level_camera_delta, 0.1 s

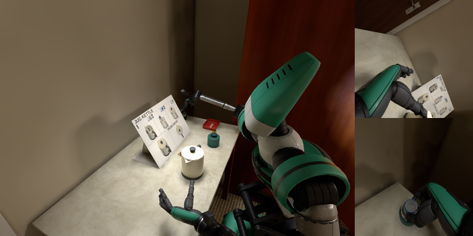R 29 629 1333, -47 88 2, 7 1 100, 23, tips 15 20 124, 15 70 125, 6 45 63, -11 43 56, -22 42 51. L -14 531 469, -14 -13 98, 96 -27 10, 96, tips 15 12 123, 21 -106 124, 4 -106 125, -13 -107 122, -28 -104 102. Base. Camera 705, -1 46 89, 100 2 0

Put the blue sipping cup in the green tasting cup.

R500502500500500500485t501514497i501486496m500500500r500500500l500500500 B500500500
